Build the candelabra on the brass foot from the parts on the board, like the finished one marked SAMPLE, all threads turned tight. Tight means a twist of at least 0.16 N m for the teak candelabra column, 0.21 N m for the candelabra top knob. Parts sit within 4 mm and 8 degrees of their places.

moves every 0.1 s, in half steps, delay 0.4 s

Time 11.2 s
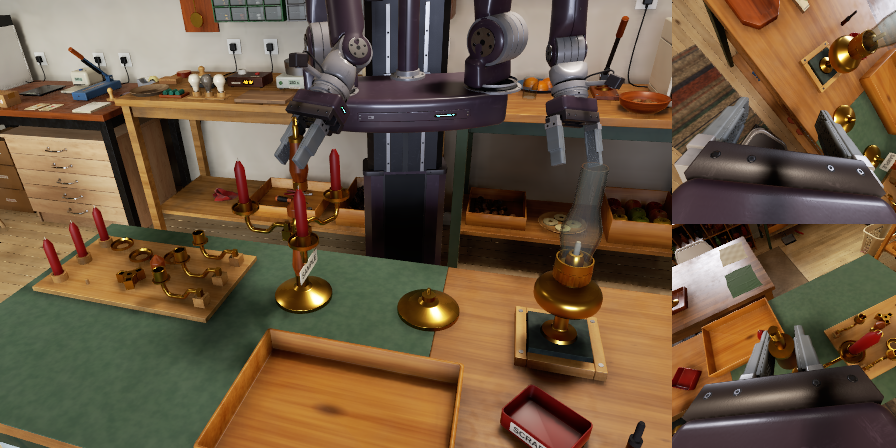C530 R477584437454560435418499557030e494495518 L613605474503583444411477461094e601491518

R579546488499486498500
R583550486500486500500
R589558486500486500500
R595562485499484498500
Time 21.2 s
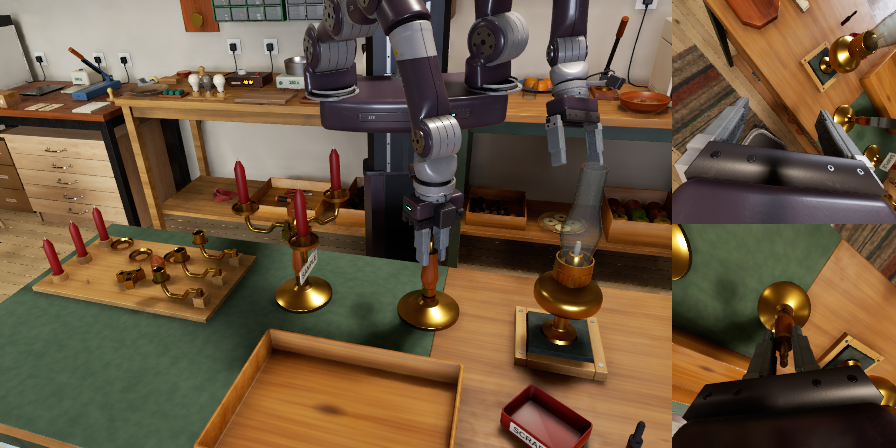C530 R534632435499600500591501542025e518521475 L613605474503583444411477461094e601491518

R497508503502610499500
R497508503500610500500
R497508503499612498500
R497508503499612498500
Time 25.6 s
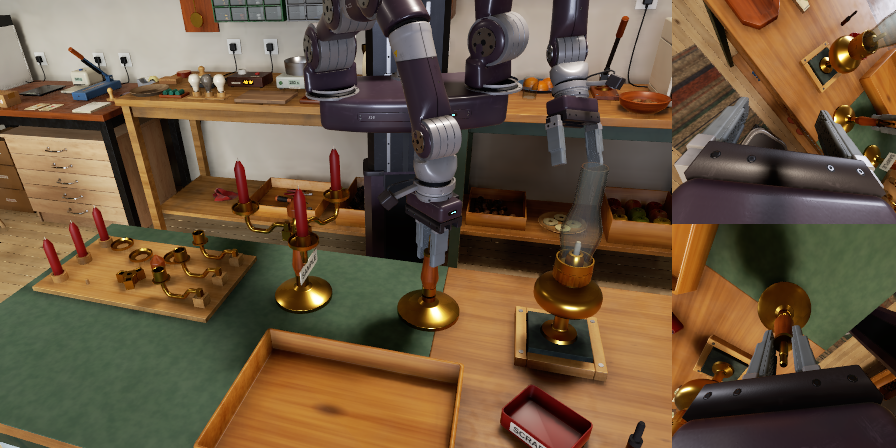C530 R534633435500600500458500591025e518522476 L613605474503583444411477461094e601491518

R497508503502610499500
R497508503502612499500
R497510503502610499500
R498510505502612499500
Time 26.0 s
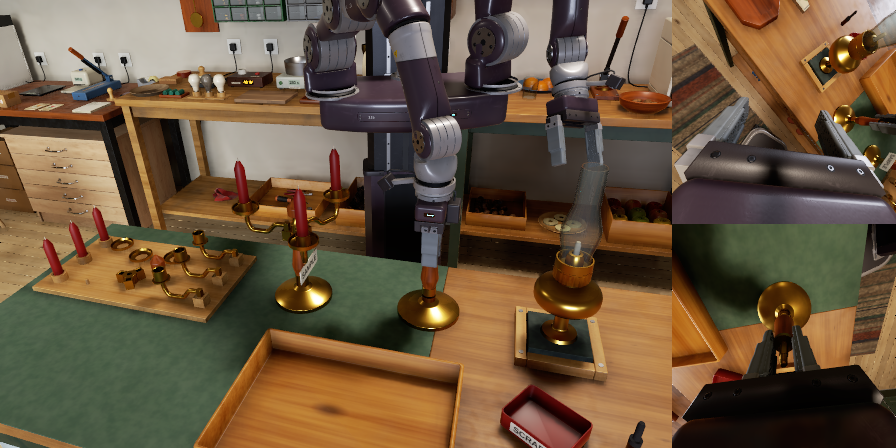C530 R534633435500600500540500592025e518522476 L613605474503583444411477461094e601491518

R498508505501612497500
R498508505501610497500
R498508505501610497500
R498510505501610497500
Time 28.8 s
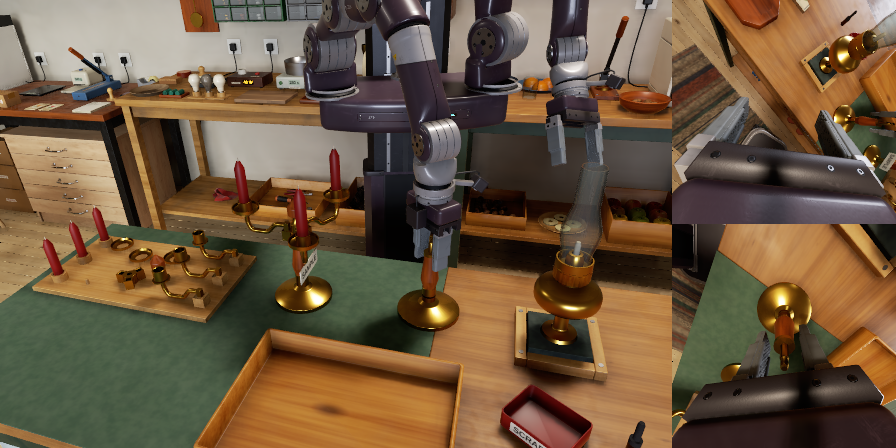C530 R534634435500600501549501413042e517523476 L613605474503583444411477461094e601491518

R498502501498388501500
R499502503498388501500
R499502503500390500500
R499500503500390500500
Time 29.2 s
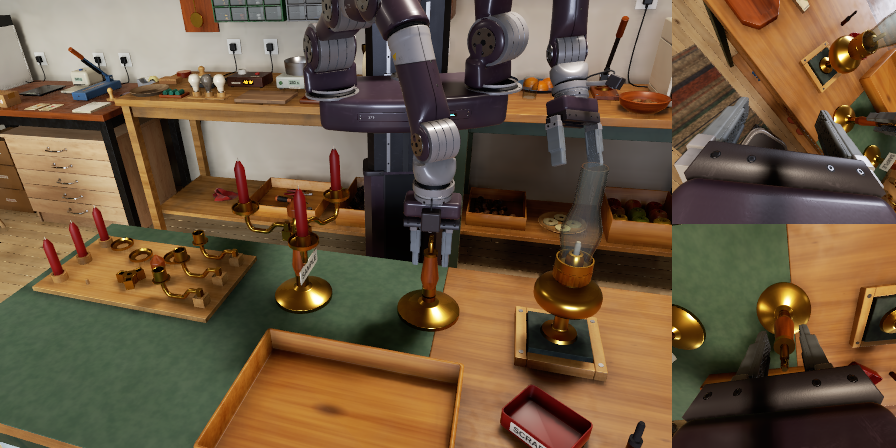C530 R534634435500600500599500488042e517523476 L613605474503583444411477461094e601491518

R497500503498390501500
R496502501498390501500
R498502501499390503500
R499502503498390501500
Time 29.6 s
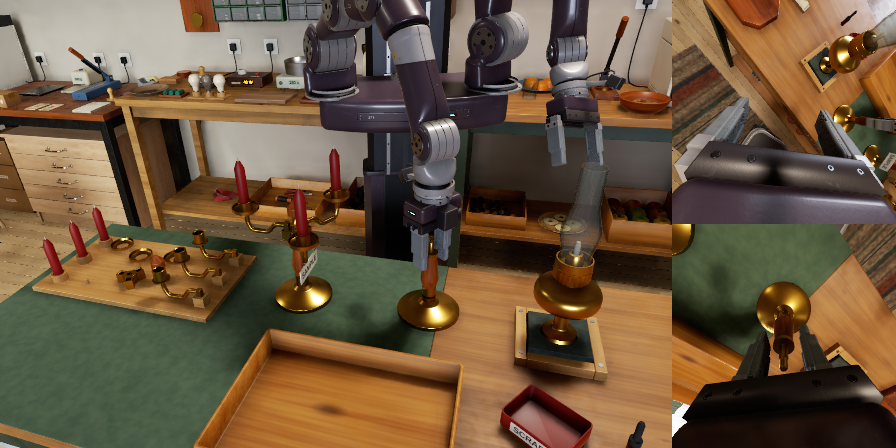C530 R534634435500600500575500566042e517523476 L613605474503583444411477461094e601491518

R499502503500390500500
R499502503500390500500
R499502503500390500500
R498500501498388501500
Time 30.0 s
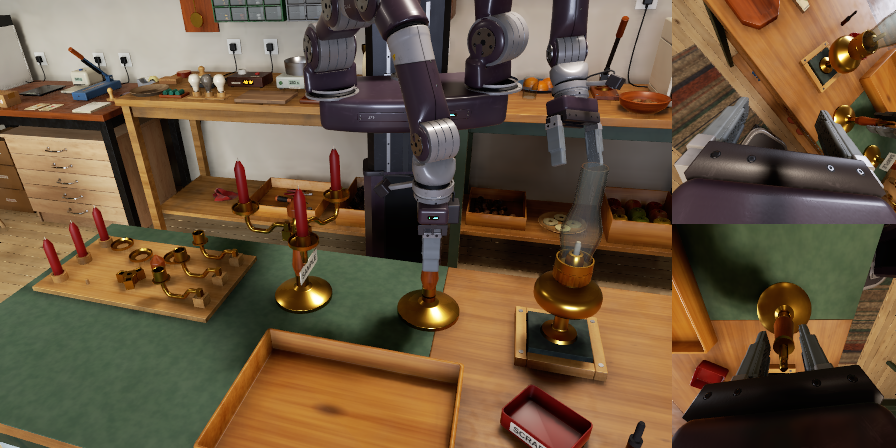C530 R534634435500600500502500600042e517523476 L613605474503583444411477461094e601491518

R498500501498388501500
R499500503500388500500
R499502503500422500460
R498502501499508498460
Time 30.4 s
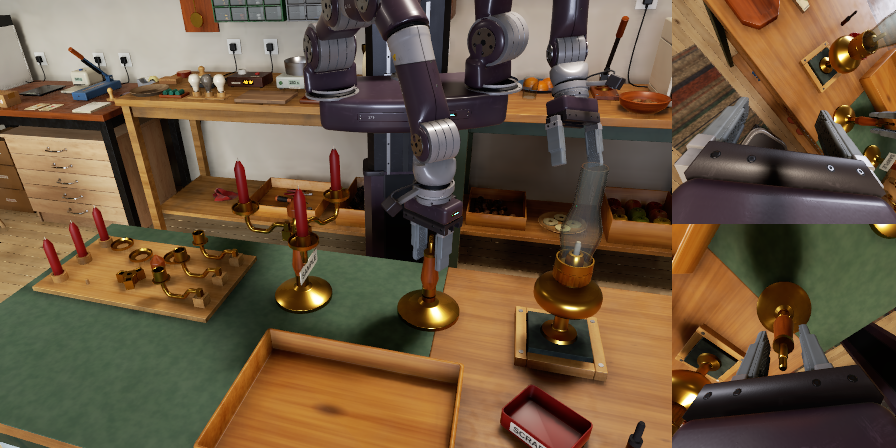C530 R534634435500600500427500569042e517523476 L613605474503583444411477461094e601491518

R498502501499580498460
R498502501500606500490
R497504503500610500490
R497506503500610500490
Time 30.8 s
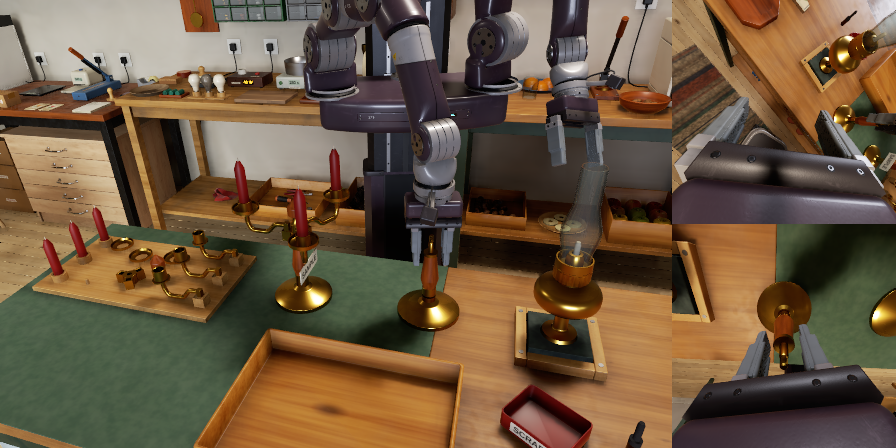C530 R534634435500600500400500505042e517523476 L613605474503583444411477461094e601491518

R497508503500608500500
R497510503499610498500
R497510503499610498500
R497508503499608498500
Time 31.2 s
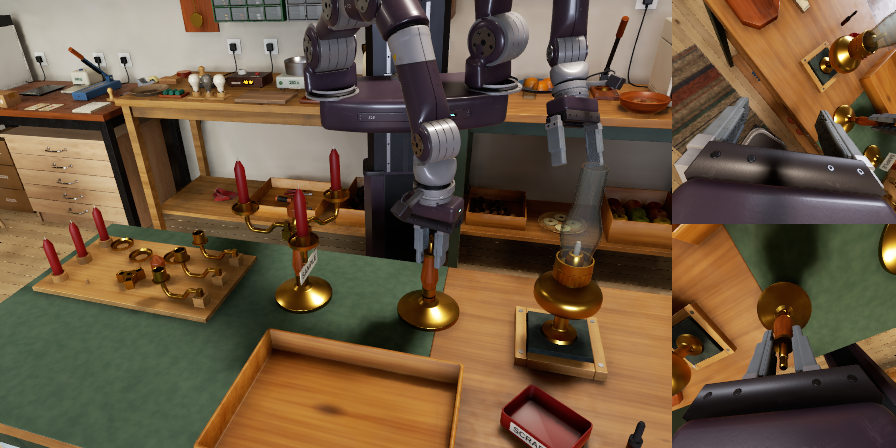C530 R534634435500600500424500565026e517523476 L613605474503583444411477461094e601491518

R497508503499608498500
R497508503499608498500
R498508505501610497500
R498508505501608497500
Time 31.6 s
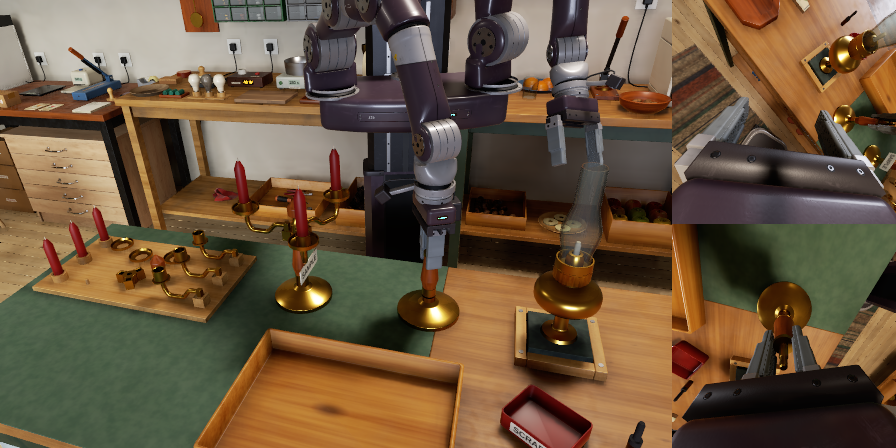C530 R534634435499600500495500600026e518524476 L613605474503583444411477461094e601491518

R498508505502608499500
R498508505502608499500
R498508505502610499500
R498510505501610497500
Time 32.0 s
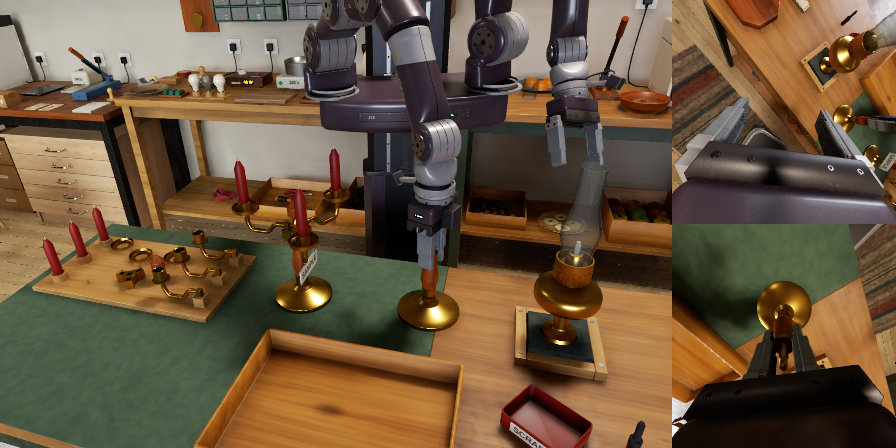C530 R534634435500600500570501572026e517524476 L613605474503583444411477461094e601491518

R498508505501610497500
R498508505501608497500
R498508505501608497500
R500508504501608497500
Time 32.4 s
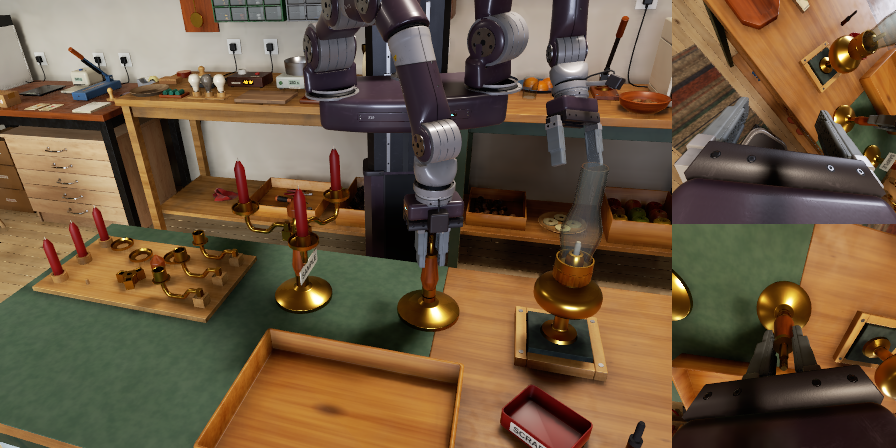C530 R534634435499600500600501508026e518524476 L613605474503583444411477461094e601491518

R500508504501610497500
R500508504501610497500
R500510504501610497500
R500508504499608498500
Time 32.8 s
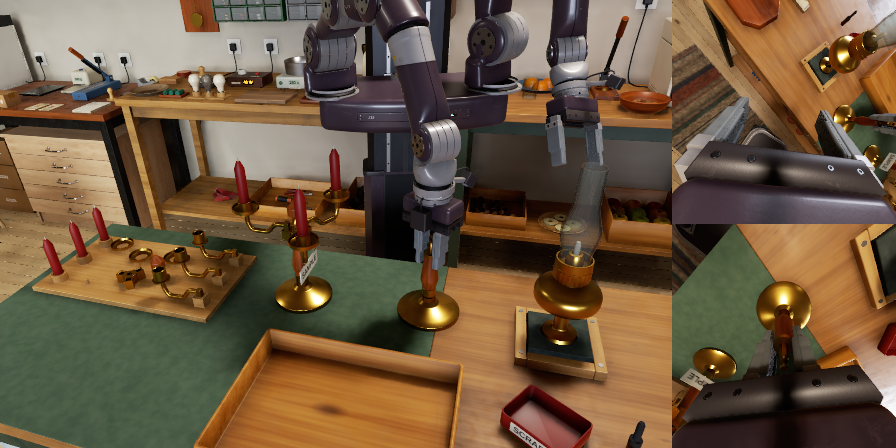C530 R534634435499600500567500425026e517524476 L613605474503583444411477461094e601491518

R500508504499608498500
R500508504499610498500
R500508504499574498517
R499508503500488500500
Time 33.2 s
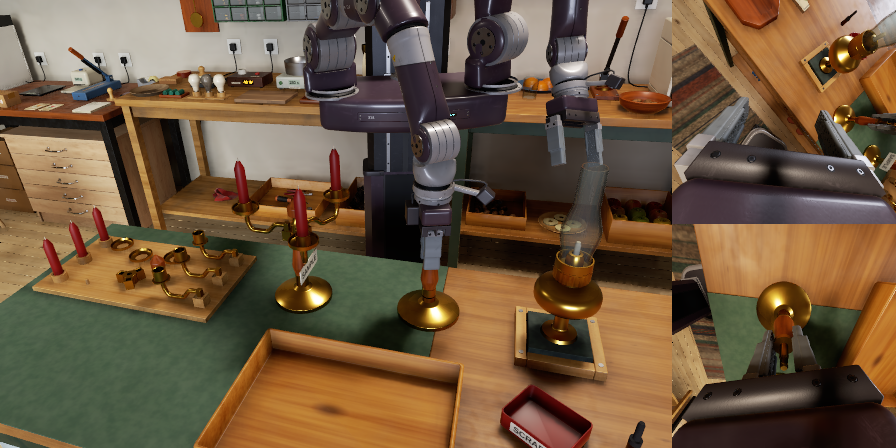C530 R534634435500600500490500400026e517524476 L613605474503583444411477461094e601491518

R501506502500418500500
R501498502499394498500
R499496503499390498500
R496496501500390500500
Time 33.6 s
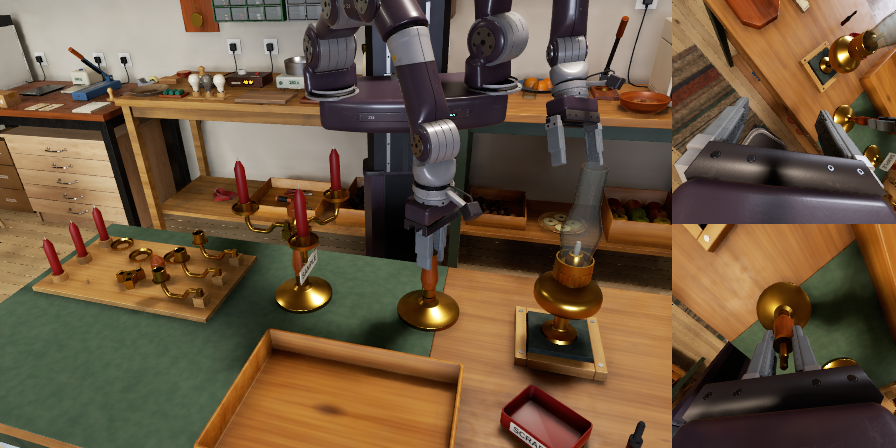C530 R534634435500600500427500432037e517524476 L613605474503583444411477461094e601491518

R496498501498388501500
R498500501498388501500
R499502503500388500500
R499502503500388500500
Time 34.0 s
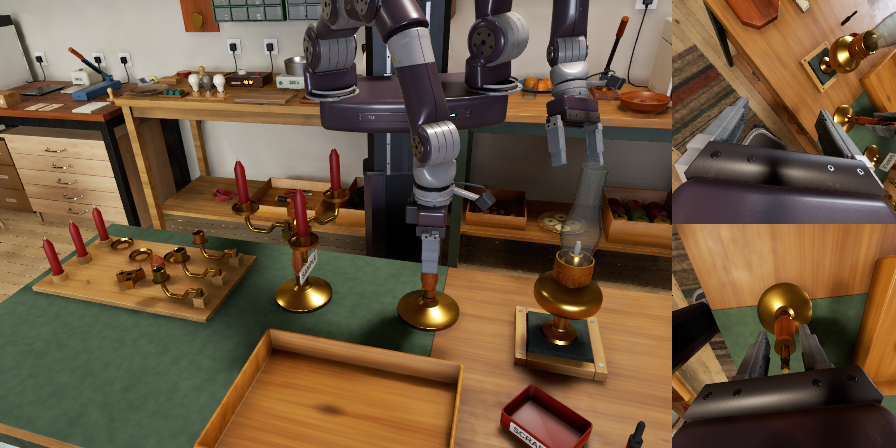C530 R534635435500600500489500401043e517524476 L613605474503583444411477461094e601491518

R497502503500390500500
R499500503500390500500
R498500501500390500500
R498502501498390501500
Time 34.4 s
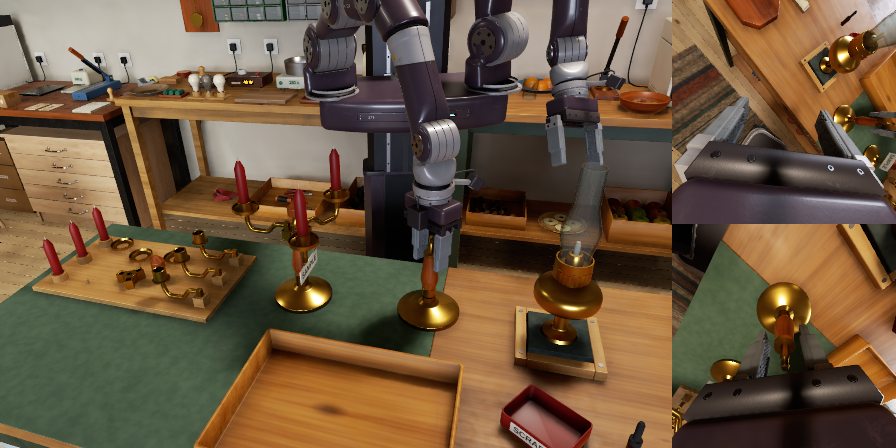C530 R534634435500600500567500426043e517524476 L613605474503583444411477461094e601491518

R497502503498388501500
R499502503498390501500
R499502503500390500500
R499502503500390500500
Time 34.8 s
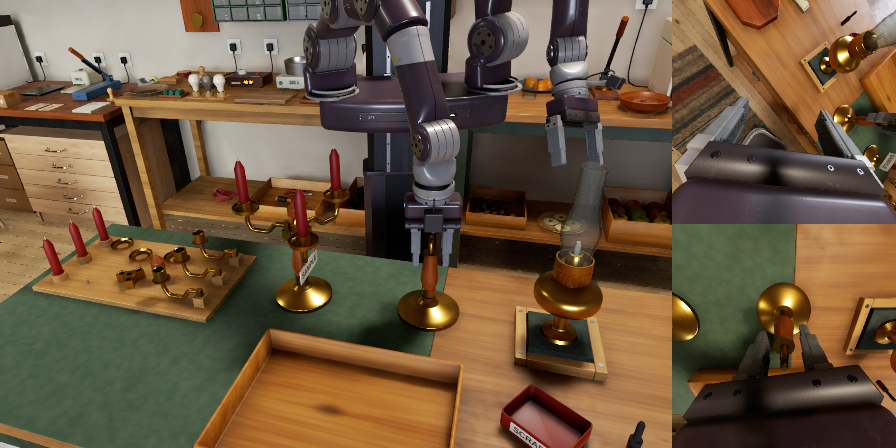C530 R534634435500600500600500499043e517524476 L613605474503583444411477461094e601491518

R498500501498390501500
R498500501498388501500
R499502503498388501500
R499502503498390501500
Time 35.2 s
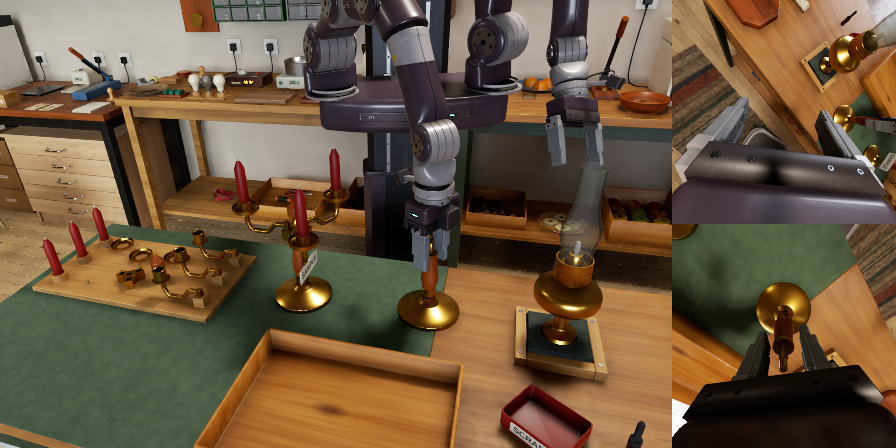C530 R534634435500600500575500567043e517524477 L613605474503583444411477461094e601491518

R498500501500390500500
R498500501500390500500
R498502501498388501500
R499502503498390501500
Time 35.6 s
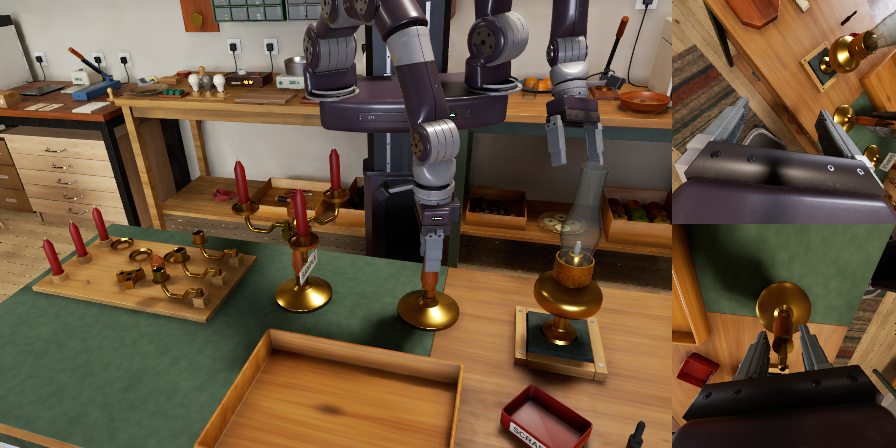C530 R534634435500600500500500600043e517524477 L613605474503583444411477461094e601491518

R499502503498406501500
R499500503500450500500
R497500503500486500500
hold
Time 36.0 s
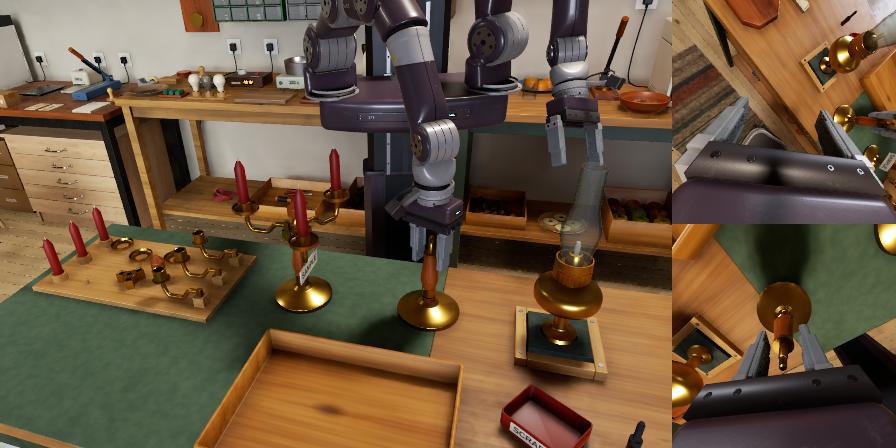C530 R534634435500600500419500559043e517524477 L613605473503583444411477461094e601491518

R498502501
R498502501500518500460
R499502503500556500460
R499502503500588500469
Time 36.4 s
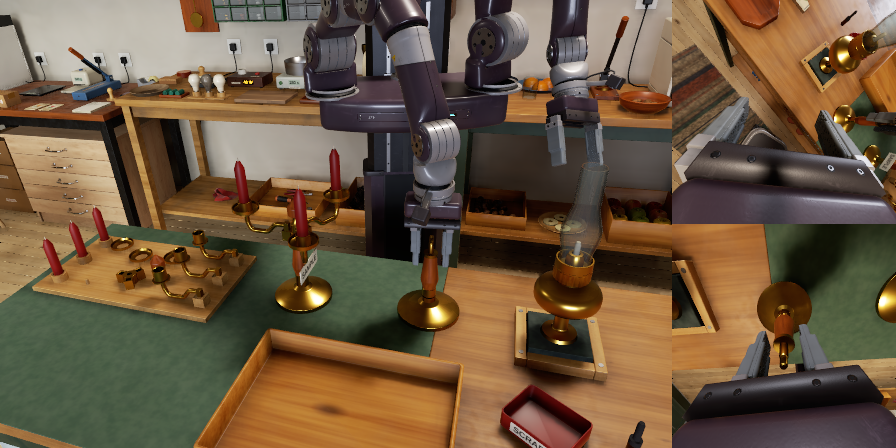C530 R534634435500600500402500519043e517524477 L613605474503583444411477461094e601491518

R497502503499602498500
R497506503499604498500
R497508503501602497500
R497510503501602497500
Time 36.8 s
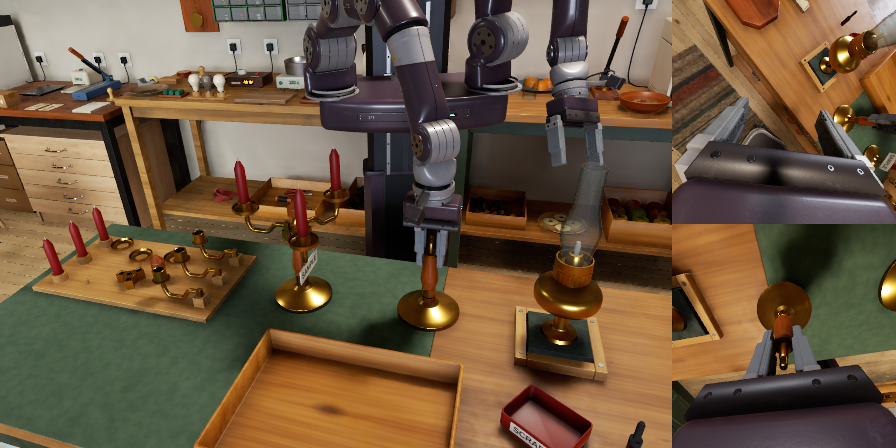C530 R534634435500600500407500538026e517524477 L613605474503583444411477461094e601491518

R497510503499604498500
R497508503499604498500
R497510503499602498500
R497510503499602498500
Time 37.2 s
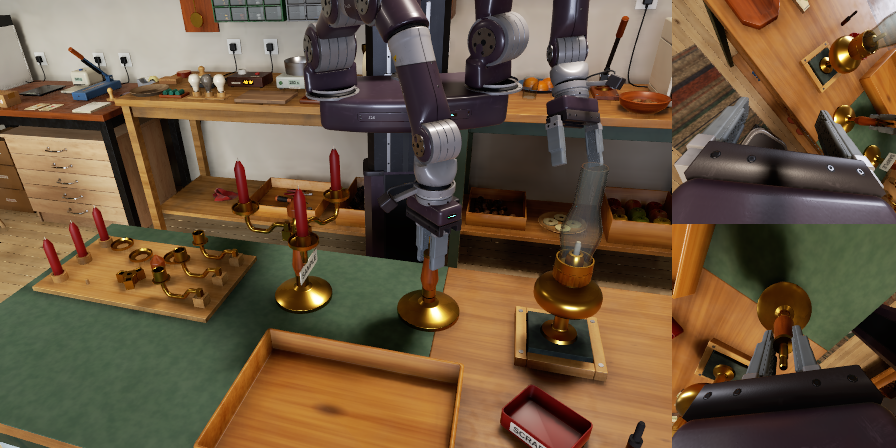C530 R534634435499600500460500591026e517524477 L613605474503583444411477461094e601491518

R498508505500602500500
R498508505502604499500
R498508505501602497500
R498510505501604497500
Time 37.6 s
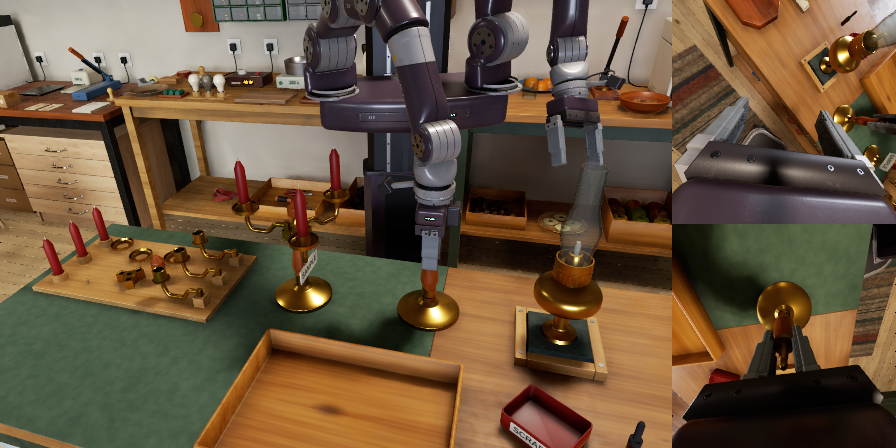C530 R534634435499600500536500593026e517524477 L613605474503583444411477461094e601491518

R498508505502604499500
R498508505502604499500
R498508505501602497500
R498508505501592497500
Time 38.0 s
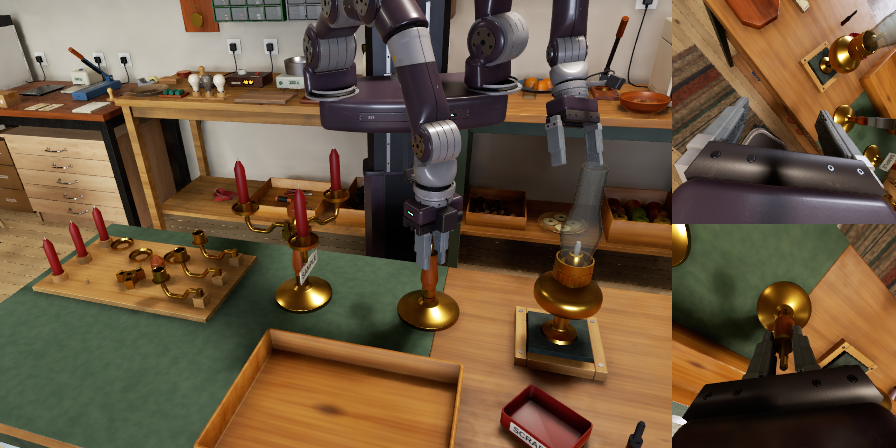C530 R534634435499600500591501542026e517525477 L613605474503583444411477461094e601491518

R498508505501566497500
R498508505501544497500
R500508504501536497500
R500508504502534499500
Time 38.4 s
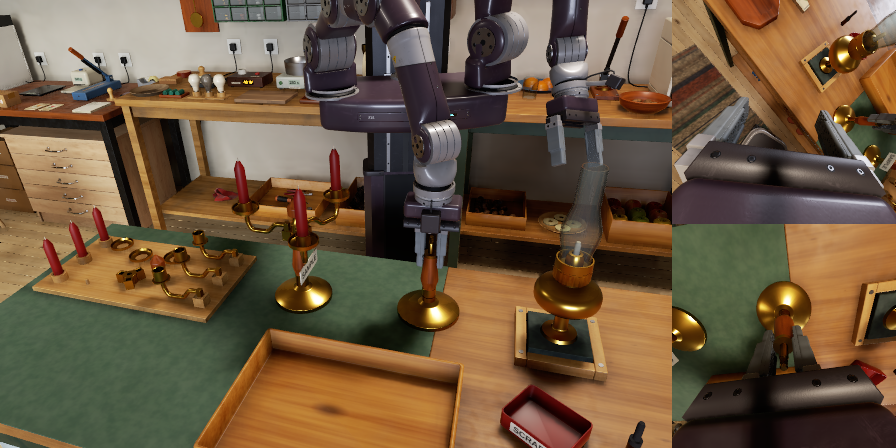C530 R534634435499600500594501465026e517525477 L613605474503583444411477461094e601491518

R500508504502532499500
R500508504501544497500
R500508504501572497500
R500508504501594497500
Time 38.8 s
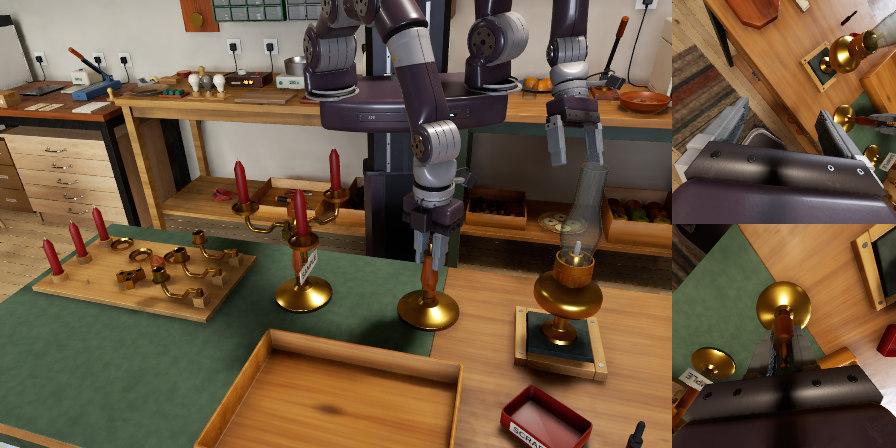C530 R534634435499600500573500431026e517525477 L613605474503583444411477461094e601491518

R500508504499600498500
R500508504499602498500
R500508504501604497500
R500508504501604497500
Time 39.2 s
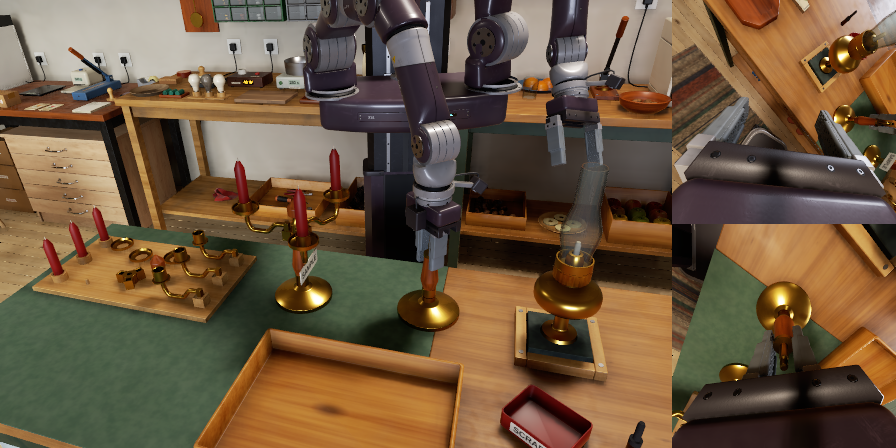C530 R534634435500600500541500409026e517525476 L613605474503583444411477461094e601491518

R500508504499602498500
R500508504500568500516
R499508503500488500500
R500504500499418498500
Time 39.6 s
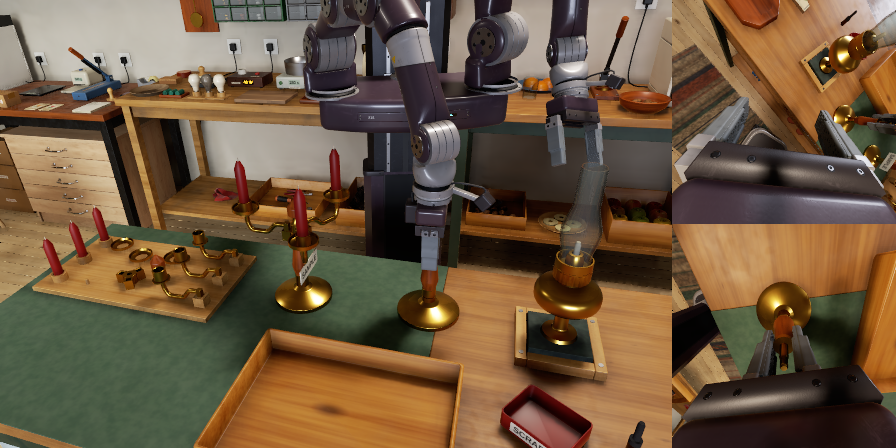C530 R534634435500600500467500406026e517525477 L613605474503583444411477461094e601491518

R499498503499392498500
R497496503500388500500
R499498503498390501500
R499498503498390501500
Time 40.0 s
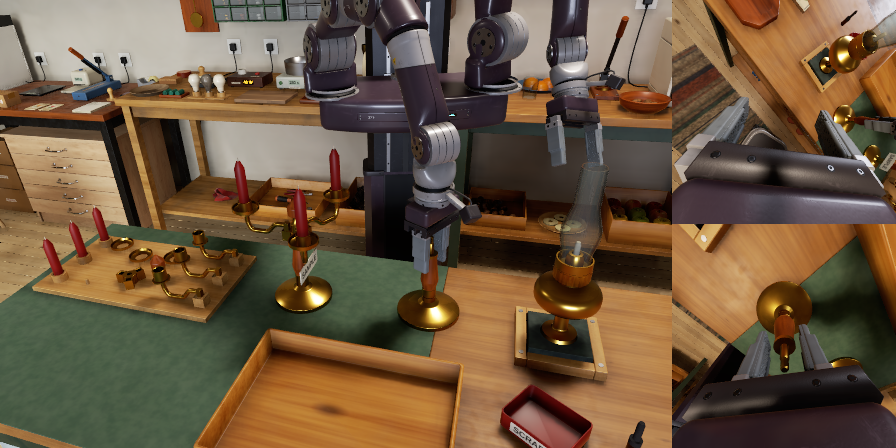C530 R534635435500600500433500425042e517525476 L613605473503583444411477461094e601491518

R498500501500390500500
R498502501500390500500
R499502503500388500500
R499500503500388500500
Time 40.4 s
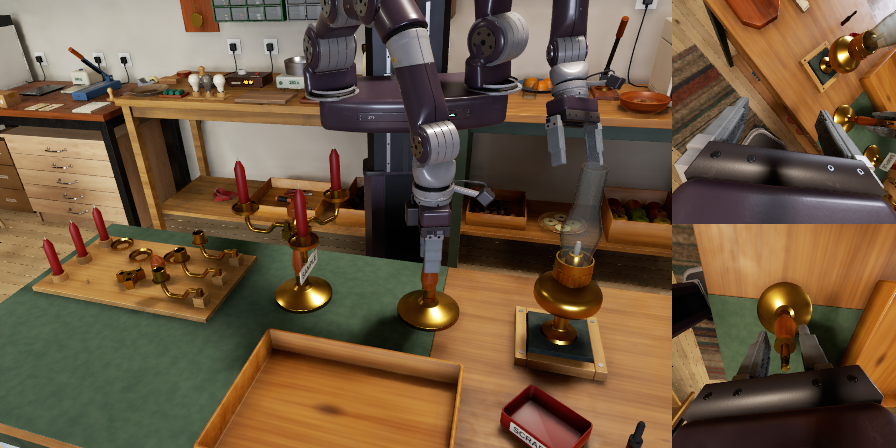C530 R534635435500600500509500400042e517525477 L613605474503583444411477461094e601491518

R498500501500390500500
R496502501498390501500
R497502503498390501500
R499502503500390500500
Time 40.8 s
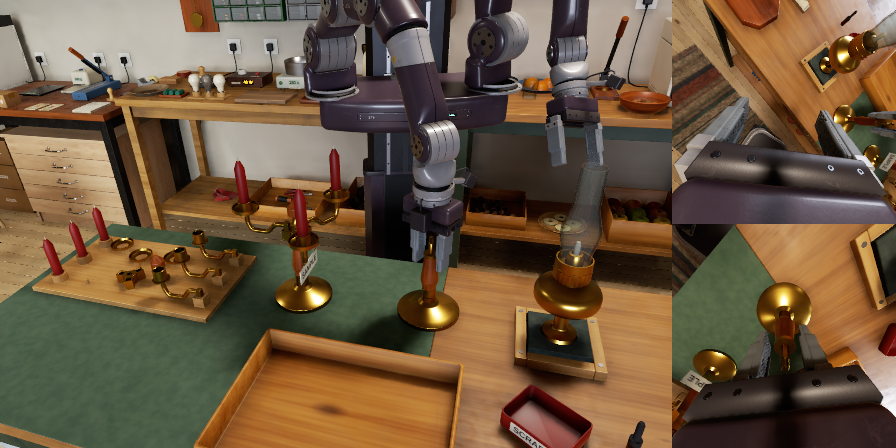C530 R534635435500600500580500440042e517525477 L613605473503583444411477461094e601491518

R499502503500388500500
R498500501498388501500
R498500501498390501500
R499502503500388500500
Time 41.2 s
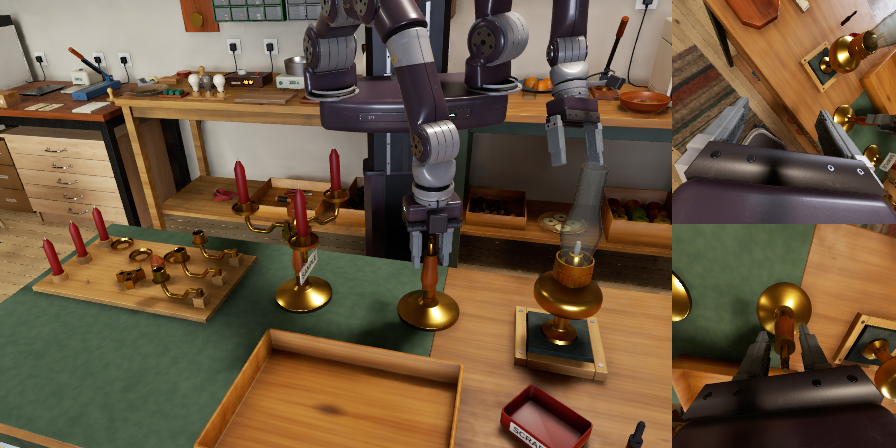C530 R534634435500600500598500519042e517524477 L613605474503583444411477461094e601491518

R499502503500390500500
R498500501498390501500
R498500501498388501500
R499502503498390501500
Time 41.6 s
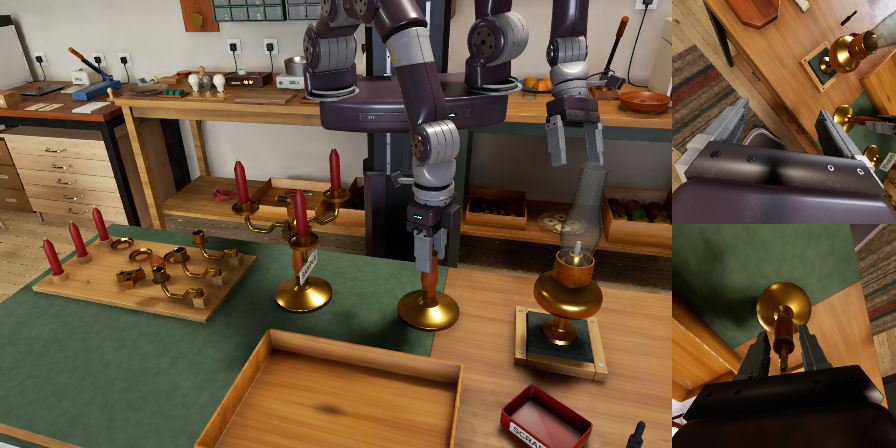C530 R534634435500600500551500586042e517524477 L613605474503583444411477461094e601491518

R499502503498390501500
R499502503500388500500
R498500501500390500500
R498500501500424500460
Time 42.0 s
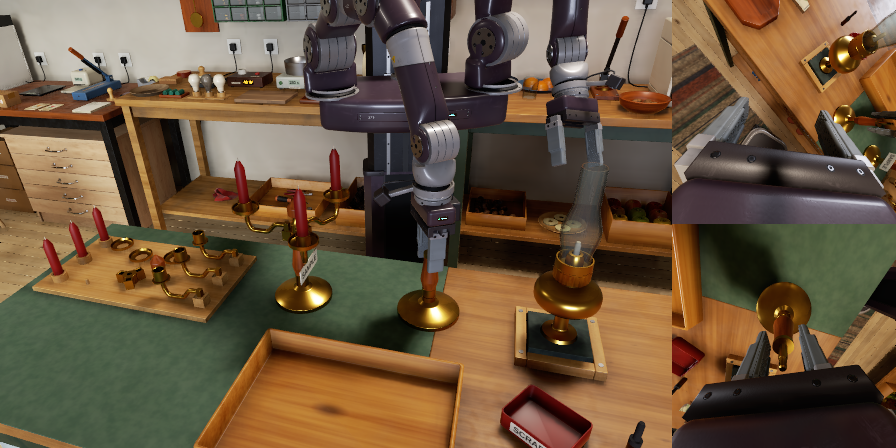C530 R534634435500600500470500595042e517525477 L613605474503583444411477461094e601491518

R499502503500510500460
R499502503500582500460
R497502503500608500490
R497504503500610500490
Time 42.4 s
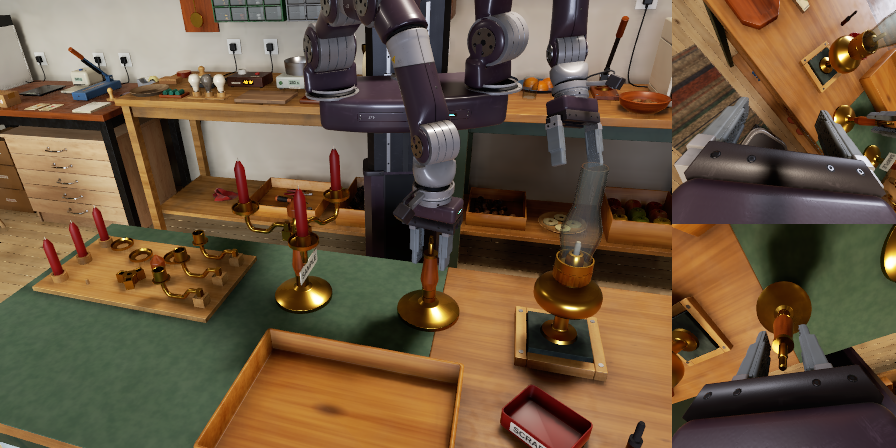C530 R534634435500600500409500542042e517525477 L613605474503583444411477461094e601491518

R497506503500612500490
R497510503500612500500
R497510503500612500500
R497510503500610500500
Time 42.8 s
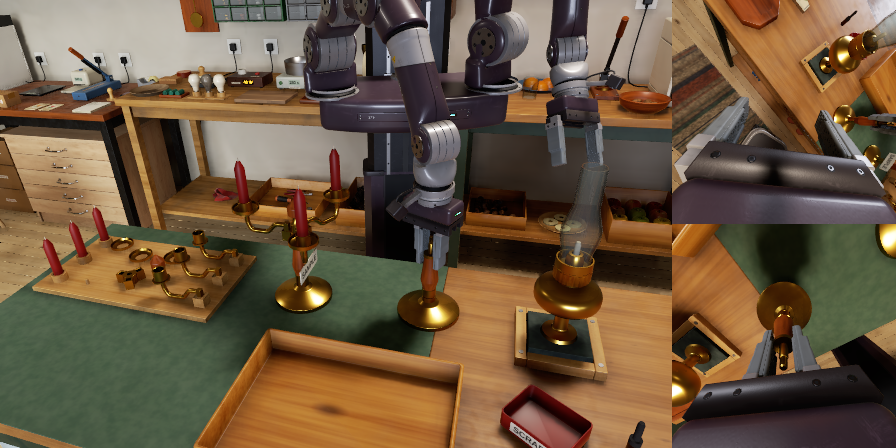C530 R534634435500600500432500573026e517525477 L613605473503583444411477461094e601491518

R497510503499610498500
R498508505499610498500
R498508505500610500500
R498508505502612499500
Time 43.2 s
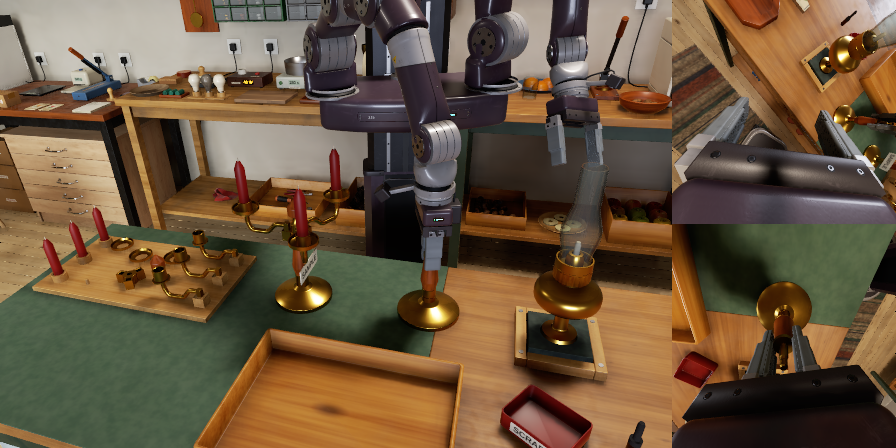C530 R534634435500600500509500600026e517525477 L613605474503583444411477461094e601491518

R498508505502612499500
R498508505502610499500
R498508505501610497500
R498508505501610497500
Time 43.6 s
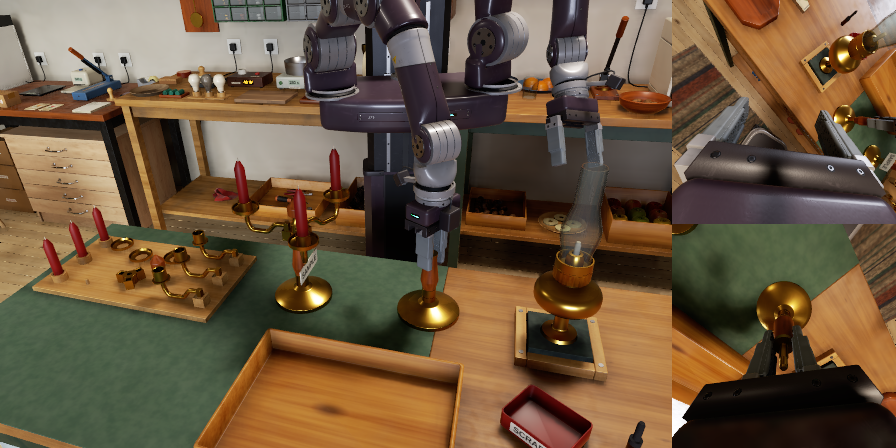C530 R534635435499600500580501560026e517525477 L613605473503583444411477461094e601491518

R498508505501612497500
R499508507501610497500
R500508506501612497500
R500508504501600497500
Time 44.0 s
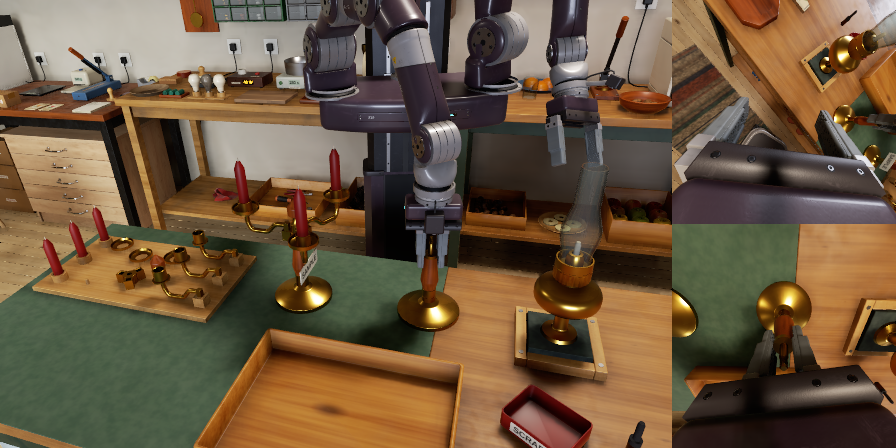C530 R534635435499600500598501481026e517525477 L613605474503583444411477461094e601491518

R499502503500466500500
hold
hold
hold
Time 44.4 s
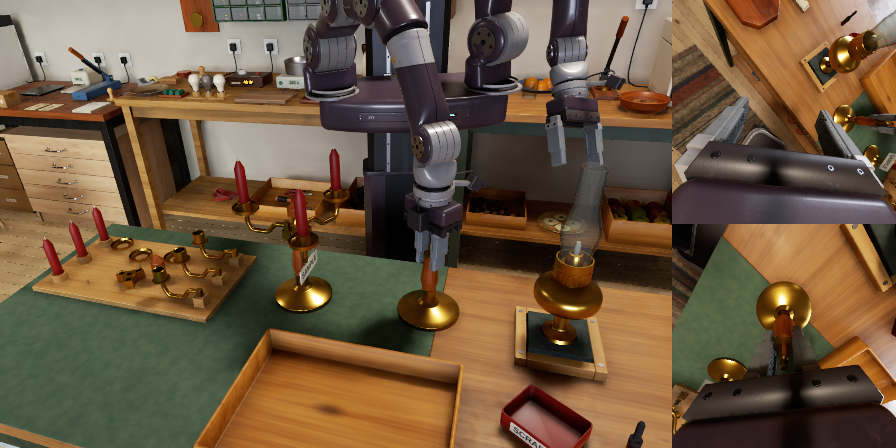C530 R534635435499600500561500421026e517525477 L613605474503583444411477461094e601491518

hold
R498502501500504500500
R498506501500514500500
R498508501500524500500
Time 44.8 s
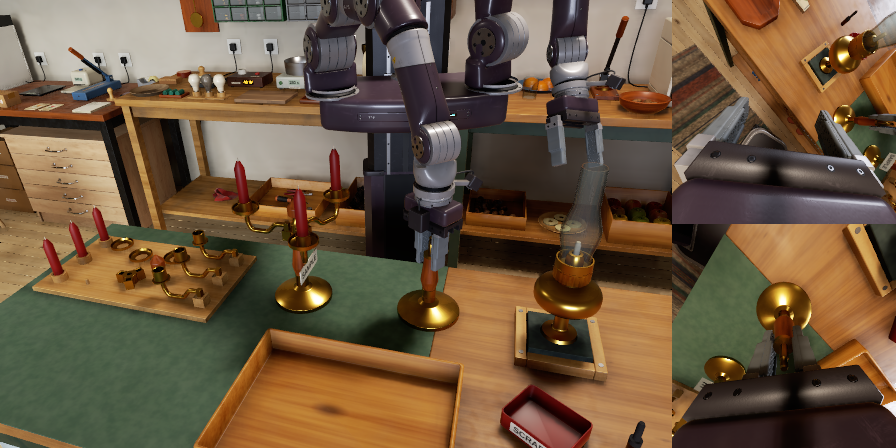C530 R534635435499600500564501423026e517525477 L613605474503583444411477461094e601491518

R498510501500530500500
R498510501500530500500
R498512501500530500500
R498512501500530500500
R498510501500530500500
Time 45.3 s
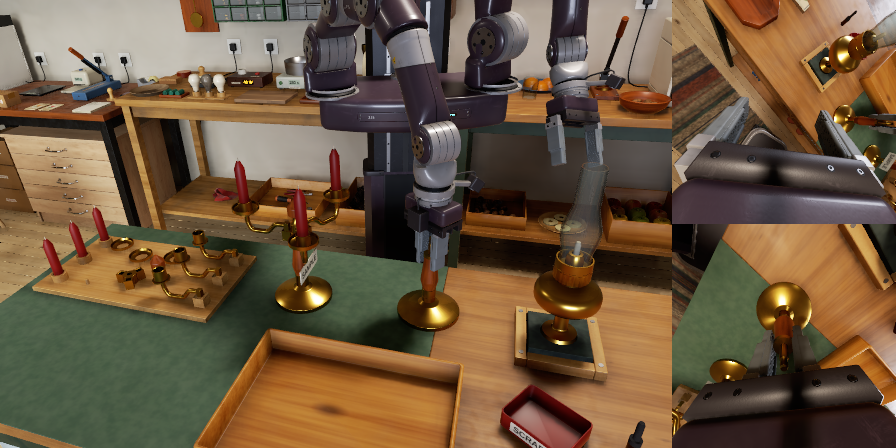C530 R534635435499600500557501418026e517525477 L613605474503583444411477461094e601491518

R498510501500526500500
R498510501500516500500
hold
hold
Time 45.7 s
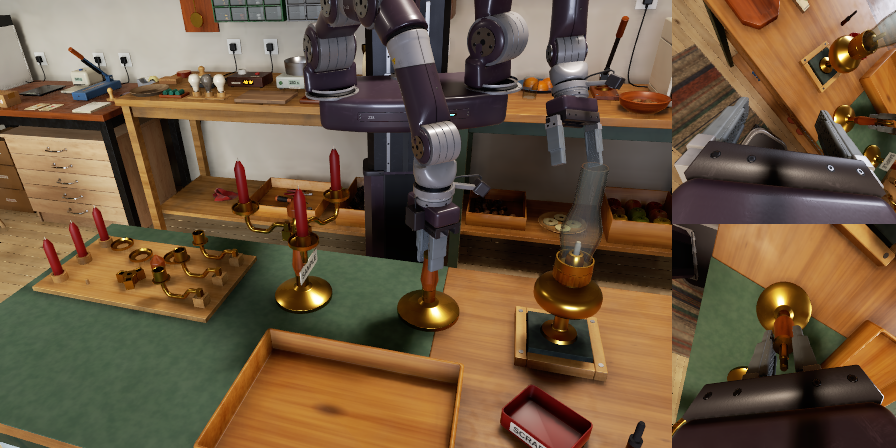C530 R534635435499600500539501408026e517526477 L613605474503583444411477461094e601491518

R498502501500500500523
hold
hold
hold
